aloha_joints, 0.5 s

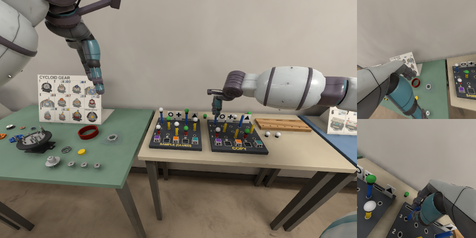R joints -40 98 65 109 53 -66 71, 703 -573 933, 4 -2 -100, 82 -56 5, 0, tips 21 47 152, 34 70 155, 8 65 153. L joints 118 19 -54 105 55 -115 65, 717 -41 1208, 0 0 -100, -100 0 0, 119, tips 22 14 152, 30 -130 154, 6 -130 154. Torso joints 383. Base. Camera 229 -45 1351, 71 -42 -56, -50 -86 0
[2.057, 0.331, -0.948, 1.825, 0.960, -2.007, 1.141, 1.00, 0.022, 0.014, 0.152, 0.030, -0.130, 0.154, 0.006, -0.130, 0.154, -0.694, 1.704, 1.130, 1.906, 0.925, -1.155, 1.237, 0.00, 0.021, 0.047, 0.152, 0.034, 0.070, 0.155, 0.008, 0.065, 0.153, 0.383, 0.000, 0.000, 0.000]

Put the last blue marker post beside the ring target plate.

[2.057, 0.331, -0.948, 1.826, 0.961, -2.008, 1.141, 1.00, 0.022, 0.014, 0.152, 0.030, -0.130, 0.154, 0.006, -0.130, 0.154, -0.699, 1.684, 1.126, 1.924, 0.884, -1.119, 1.271, 0.00, 0.023, 0.052, 0.151, 0.032, 0.063, 0.152, 0.009, 0.065, 0.154, 0.382, 0.000, 0.000, 0.000]
